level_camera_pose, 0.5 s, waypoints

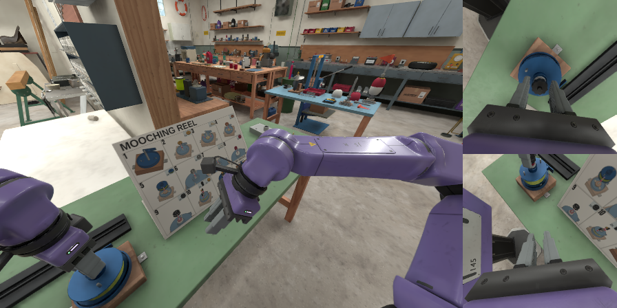R -43 332 193, -56 81 -15, -26 0 97, 18. L -305 380 127, 0 100 0, -96 0 27, 40. Base. Camera 495, 0 58 81, 100 0 0
R489583298444581485474500597018 L424595282500600500404500527040 B500500500

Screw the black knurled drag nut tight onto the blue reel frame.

L424595282500600499422500562024
